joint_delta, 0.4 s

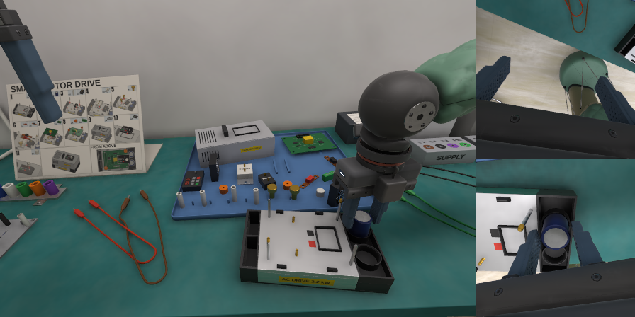R joints 121 32 -108 128 -70 73 -90, 542 -16 923, 0 1 -100, -3 -100 -1, 41. L joints 2 123 22 115 130 -95 33, 532 445 1183, 0 0 -100, 0 -100 0, 110. Torso joints 474. Camera 278 228 1251, 84 -10 -53, -16 -98 -7

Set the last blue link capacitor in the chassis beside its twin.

R528521515466544538491500 L499500500501499501501500 T502
